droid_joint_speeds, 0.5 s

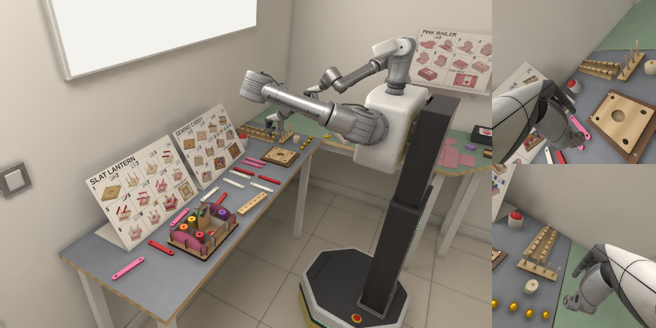R joints 73 92 -88 136 45 -58 84, 561 -354 1006, -1 0 -100, 100 -9 -1, 24, tips 14 23 134, 16 79 135, 7 47 80, -11 43 72. L joints 99 43 -96 111 -122 61 -92, 564 8 967, 0 0 -100, -97 25 0, 24, tips 14 -22 134, 16 -79 135, 7 -47 80, -10 -43 72. Torso joints 726. Base. Camera -213 1302 1720, 50 -69 -52, -80 -60 2

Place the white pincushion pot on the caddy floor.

[0.00, 0.00, 0.00, 0.00, 0.00, 0.00, 0.00, 0.77, 0.000, 0.000, 0.000, 0.000, 0.000, 0.000, 0.000, 0.000, 0.000, 0.000, 0.000, 0.000, 0.00, 0.00, 0.00, 0.00, 0.00, 0.00, 0.00, 0.77, 0.000, 0.000, 0.000, 0.000, 0.000, 0.000, 0.000, 0.000, 0.000, 0.000, 0.000, 0.000, 0.000, 0.011, -0.051, 0.000]
